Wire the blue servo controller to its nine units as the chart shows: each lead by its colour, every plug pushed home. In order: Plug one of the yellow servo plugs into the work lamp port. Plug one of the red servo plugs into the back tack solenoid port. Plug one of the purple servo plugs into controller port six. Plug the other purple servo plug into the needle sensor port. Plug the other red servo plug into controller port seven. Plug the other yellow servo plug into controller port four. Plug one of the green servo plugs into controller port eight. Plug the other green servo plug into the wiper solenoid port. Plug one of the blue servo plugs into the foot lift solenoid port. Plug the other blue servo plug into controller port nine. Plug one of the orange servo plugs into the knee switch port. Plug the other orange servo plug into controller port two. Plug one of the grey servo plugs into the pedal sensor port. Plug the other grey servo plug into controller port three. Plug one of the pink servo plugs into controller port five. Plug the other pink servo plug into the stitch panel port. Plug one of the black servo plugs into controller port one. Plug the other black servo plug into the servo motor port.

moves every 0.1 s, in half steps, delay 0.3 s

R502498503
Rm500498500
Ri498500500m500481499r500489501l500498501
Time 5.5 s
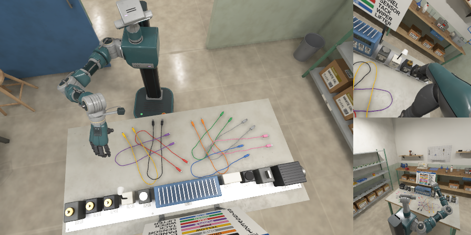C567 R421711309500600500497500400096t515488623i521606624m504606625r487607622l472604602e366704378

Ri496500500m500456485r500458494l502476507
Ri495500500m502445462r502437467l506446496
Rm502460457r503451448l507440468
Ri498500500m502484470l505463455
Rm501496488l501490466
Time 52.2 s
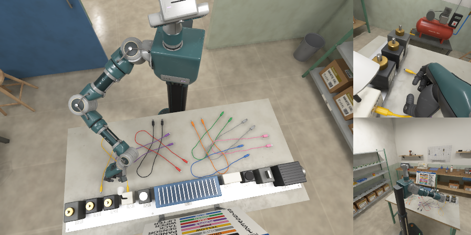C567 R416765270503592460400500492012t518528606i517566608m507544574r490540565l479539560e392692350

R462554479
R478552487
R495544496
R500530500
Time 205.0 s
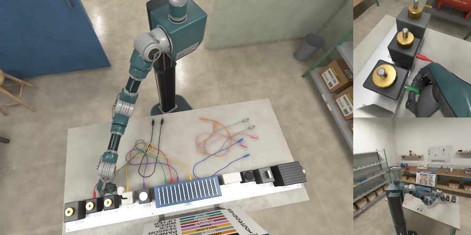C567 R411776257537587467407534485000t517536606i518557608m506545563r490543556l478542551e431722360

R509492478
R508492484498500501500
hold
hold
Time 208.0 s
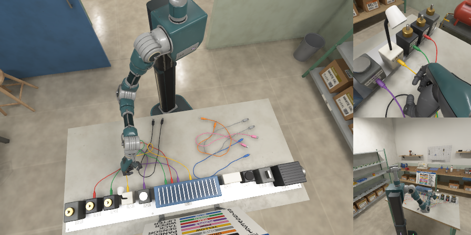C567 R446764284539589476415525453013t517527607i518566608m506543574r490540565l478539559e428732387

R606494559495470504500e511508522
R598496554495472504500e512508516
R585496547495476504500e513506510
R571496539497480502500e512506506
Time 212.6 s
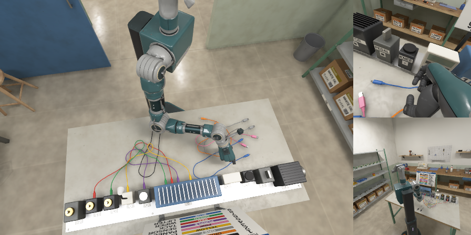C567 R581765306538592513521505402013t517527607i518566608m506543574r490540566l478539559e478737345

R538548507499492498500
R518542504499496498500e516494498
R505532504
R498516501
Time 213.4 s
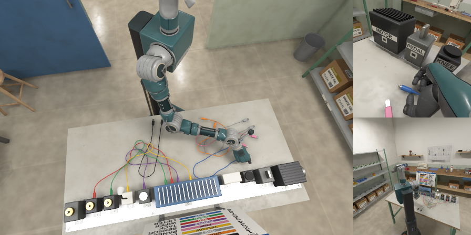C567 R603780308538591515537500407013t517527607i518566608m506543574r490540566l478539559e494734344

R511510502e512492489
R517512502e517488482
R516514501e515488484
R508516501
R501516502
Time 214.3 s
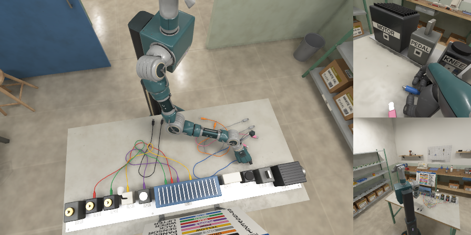C567 R606785308538591515537500407013t517527607i518566608m506543574r490540566l478539559e497732342

Rt500503500i500497500
Rt500505500i500495500
R498504501
Ri500495500
Ri501495500
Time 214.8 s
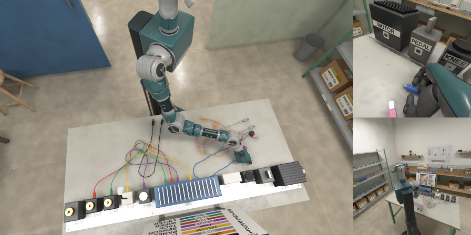C567 R606786308538591515537500407012t517527606i518565608m506543574r490540566l478539559e497732342

Rt500502500
Rt500503500i501495500
Rt500499500i499500500
Rt500503499i500497498m500500499r500500499l501500499
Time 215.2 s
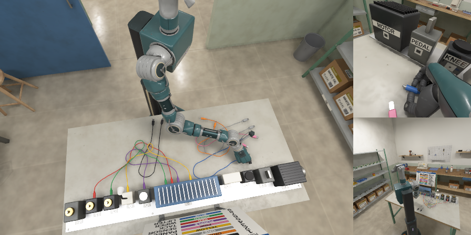C567 R606786308538591515537500407004t518532606i518559608m507543574r490540566l478539559e497732342

Rt500507497i501493496m500500497r500500497l501500497
Rt501510495i502491495
Rt500509496m500500497r500500497l500500497
Rt501510496i502490496m500500497r500500497l500500498
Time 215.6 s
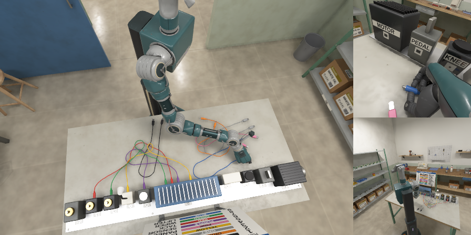C567 R606786308538591515537500407003t518532606i518557607m507543574r490540566l479539559e497732342

Rt500510496m500500497r500500497l500500498
Rm500500497r500500497l500501498
R500502503m500500497r500500497l500501498
R500498503
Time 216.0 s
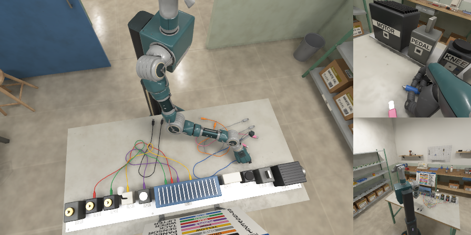C567 R606786308538591515537500407000t518534605i520557607m507543570r490540562l479540556e497732342

R500490503i500490494m500500497r500501498l500501498
R497470502t501508496i500492495
R488450501t501505497i500495497m500501498l500501498
R463440497502506503500t501504498i501496498r499501499
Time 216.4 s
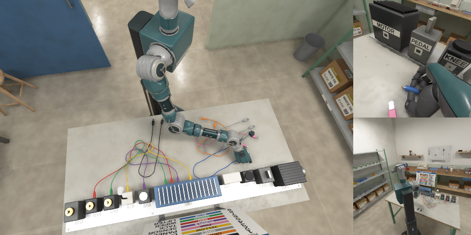C567 R606786308538591515537500407000t518534606i520556608m507543566r491540558l479541553e497732342

R432440493506514508500m500501499
R409442488508518511500t500505497i501494497m500501499r499501499
R396448487508520511500t500506497r500502499e435504483
R390452487511520512500t501507496i502492496
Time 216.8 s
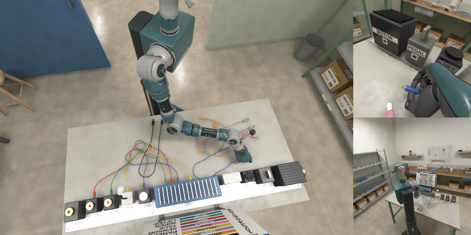C567 R603778308537591515536501407001t518534606i518557608m507544564r490541557l478542551e494733341

R388454486511522512500t501508496i502491495
R388454486511522512500t502509495
R388456486511522512500t501510495i501490494
R386458487513522510500
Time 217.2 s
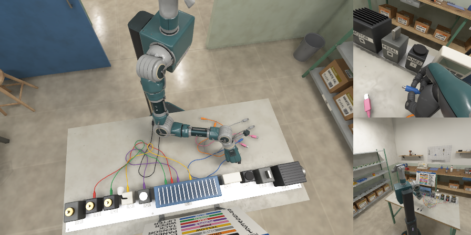C567 R582767305533593516522509403002t518534606i519557608m507545563r490543556l478542551e480734338

R385464486512522509500e428490491
R382470485510522507500
R381476484509522506500
R379480485508522504500
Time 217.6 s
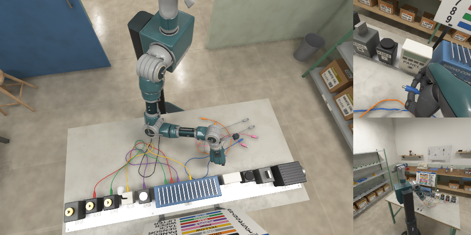C567 R559757302529594519505518402001t518534606i519556607m507545563r490543556l478542551e466734337

R379484485506524505500
R380484487506524505500
R382484485508522504500
R381484484508522504500
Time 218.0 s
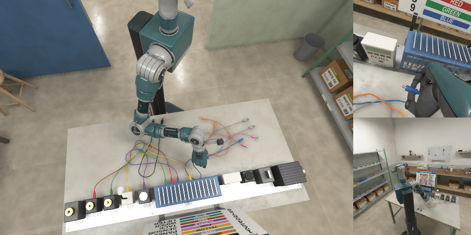C567 R535752298529594520489524404001t518535606i519556607m507545563r490543556l478542551e450732338

R379486485508524504500e431478538
R379486485507524502500e435478543
R382486485506524501500e443478547
R382488485506522501500
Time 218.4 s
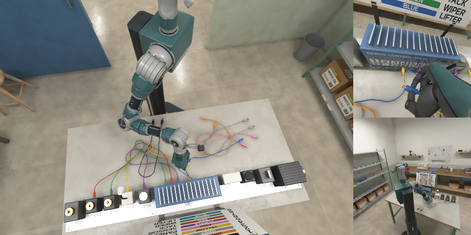C567 R510749294530593520473529408001t518535606i519556607m507545563r490543556l478542551e435728345

R382490485504522502500
R382498485501524502500t501506497i501493497
R382504485498526501500t501507496i502492496
R382510485496526501500t501506497i501493496
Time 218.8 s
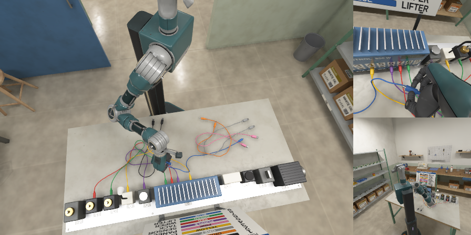C567 R485746291533592519458533415001t518535606i519556607m507545563r490543556l478542551e422724355

R384512484494524502500t501508496
R384514484492526503500t501509496i502491495e481486549
R384514484492526503500t501510495i502490494e484486542
R382516485492526503500t500509496i501491495e489488536
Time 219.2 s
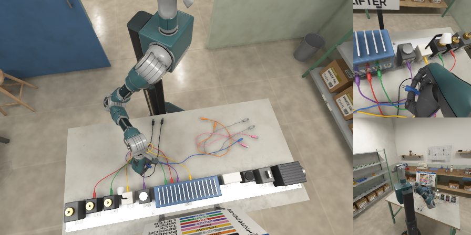C567 R460746287536592513444533424001t518534606i519556608m507545563r490543556l478542551e416721368

R385516486492526503500t500510495i501490494e493492528
R385514486491526504500t500509496i502491495
R384514484491524504500t501510495i502490494
R384516484492524506500
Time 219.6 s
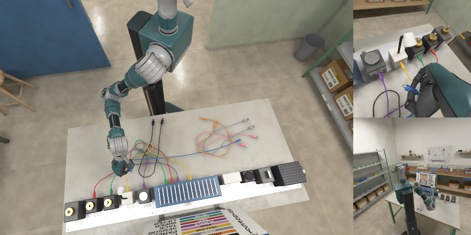C567 R435750283536593502430529434001t519535606i519556608m507545563r490543556l478542551e413719377

R386518485492526506500
R388522483492526506500
R388524483489526506500
R388528483487526510500e497500482
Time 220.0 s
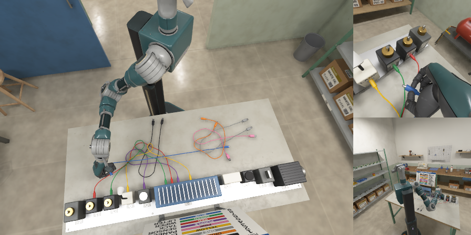C567 R410753279534594490419523446001t519535606i519556608m507545563r490543556l478542551e412717380

R389532485487526510500
R391534484488524511500
R391534484487524512500
R392536483487526512500
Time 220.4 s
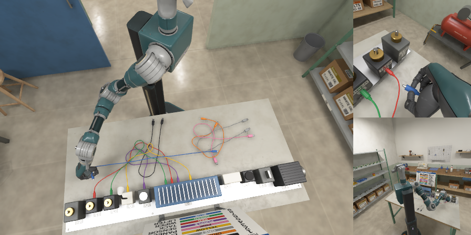C567 R386758275527594478410517461001t519535606i519556608m507545563r490543556l478542551e412717378

R400538482487526512500
R437538479490522513500
R481536477491518512500
R525526477
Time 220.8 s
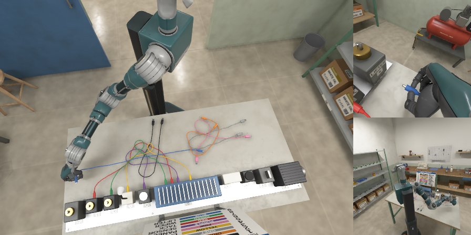C567 R362766272516593466403508476001t519535606i519556608m507545563r490543556l478542551e412718371

R550518480498504504500t500508496i502492495
R548512484t499504498i501495497
R535510487t499503498i501496497
R517506490
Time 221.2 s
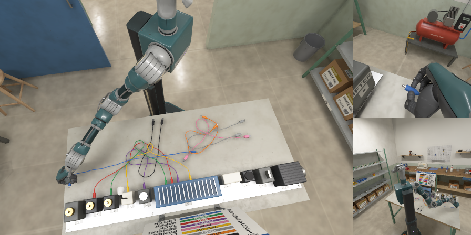C567 R354773267506591460401501488001t519535606i519556608m507545563r490543556l478542551e416721364

hold
Rt500503499
R504498502
hold
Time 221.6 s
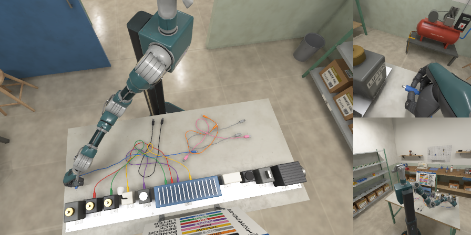C567 R361775264505591459401500488002t518535606i519557608m507545563r490543556l478542551e420724363

R503498500
R505498494
R505498486500498500500
R507498480501496502500
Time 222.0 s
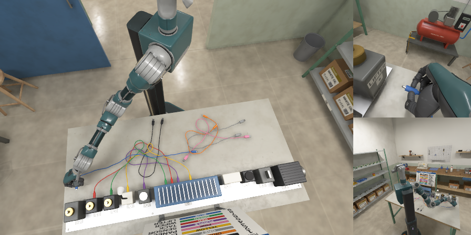C567 R361776264505591459401500488002t518534606i519557608m507545563r490543556l478542551e420724363

R508496477501494502500
R509498476503494500500
R508498477503494500500
R507496475501494502500
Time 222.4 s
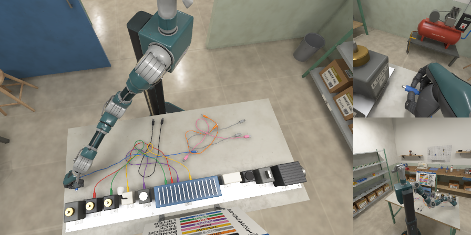C567 R362776261505591460401500487002t518534606i519557608m507545563r490543556l478542551e419723360

R508496477500494500500
R509496476
R508498477
R506498481
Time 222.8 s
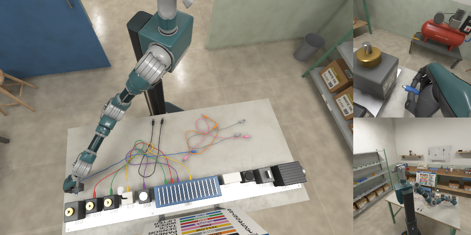C567 R363776256507592462402500483002t518534606i519557608m507545563r490543556l478542551e419722356

R504498489
R505498494
R505496494
R505498494
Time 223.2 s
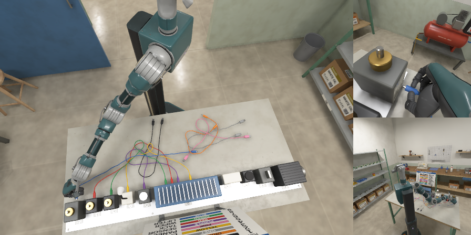C567 R364776251508592462402500481002t518534606i519557608m507545563r490543556l478542551e419720351

R505498496
R505498496t501504498
Rt501505497i501493497
Rt501506497i501492496
